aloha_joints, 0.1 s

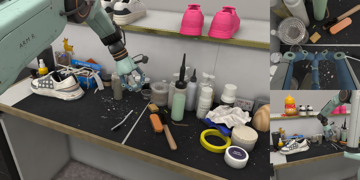R joints -56 66 55 -38 61 -122, 444 493 80, 37 -25 -90, -90 -35 -27, 0, tips 0 -10 132, 7 4 132, -4 3 133. Torso joints 286. Camera 164 -267 548, 29 82 -50, 95 -33 1
[-0.970, 1.149, 0.962, -0.659, 1.059, -2.136, 0.00, 0.000, -0.010, 0.132, 0.007, 0.004, 0.132, -0.004, 0.003, 0.133, 0.286]

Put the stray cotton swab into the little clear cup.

[-0.993, 1.171, 0.936, -0.751, 1.086, -2.224, 0.00, 0.000, -0.006, 0.131, 0.004, 0.002, 0.130, 0.001, 0.000, 0.129, 0.286]
